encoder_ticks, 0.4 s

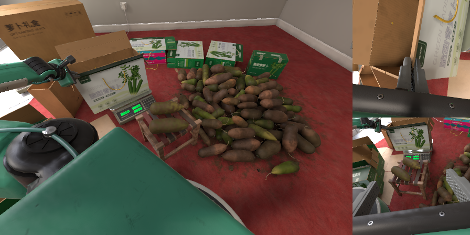R joints 69 25 -26 93 -71 88 -24, 584 -80 702, -8 92 -39, 99 5 -9, 110. L joints 75 128 -96 107 -123 26 -22, 282 836 422, 58 52 -62, -18 -66 -73, 2. Torso joints 50. Camera 108 45 839, 50 40 -77, 62 -78 0
2833,2336,1753,3103,1245,3054,1775,110,2904,3505,959,3263,650,2343,1801,2,50

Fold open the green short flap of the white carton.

2833,2336,1753,3103,1245,3054,1775,110,2997,3476,948,3361,486,2538,1995,0,50
